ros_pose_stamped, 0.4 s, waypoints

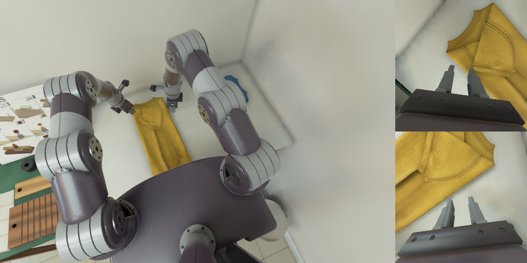R 524 -93 87, 12 10 -99, 93 -36 7, 34. L 587 117 87, 20 -12 -97, -80 -59 -9, 33. Base. Camera 1 -23 872, 40 -16 -90, -37 -93 0
right_pose: {position: {x: 0.5242, y: -0.0926, z: 0.0872}, orientation: {x: -0.820, y: -0.567, z: -0.076, w: 0.007}}
right_gripper: {position: 0.0343}
left_pose: {position: {x: 0.5874, y: 0.1171, z: 0.0870}, orientation: {x: 0.885, y: -0.451, z: 0.119, w: 0.008}}
left_gripper: {position: 0.0334}
base: {forward: 0.0000, left: 0.0000, turn_left: 0.000}

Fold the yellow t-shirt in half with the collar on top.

right_pose: {position: {x: 0.6071, y: -0.0637, z: 0.0644}, orientation: {x: -0.930, y: -0.350, z: -0.112, w: 0.026}}
left_pose: {position: {x: 0.6172, y: 0.1096, z: 0.0643}, orientation: {x: 0.949, y: -0.286, z: 0.129, w: 0.023}}
base: {forward: 0.0001, left: -0.0001, turn_left: 0.000}
